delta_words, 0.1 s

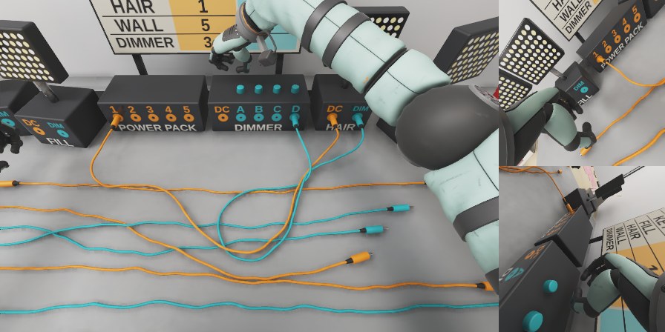R -38 289 488, 9 94 33, -96 0 27, 8, tips 14 25 90, 15 54 92, 6 37 63. L -419 323 265, -1 100 0, 0 0 -100, 10, tips 15 -23 91, 14 -56 92, 6 -36 62. Base. Head 0 34. Camera 1203, -1 79 61, 100 1 0

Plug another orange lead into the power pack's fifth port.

R left 9 tipright 1 close 1t500500500i500500500m500500500 L left 8 down 4 tipright 1 close 1t500501500i500499500m500500500 B499541501 E499499
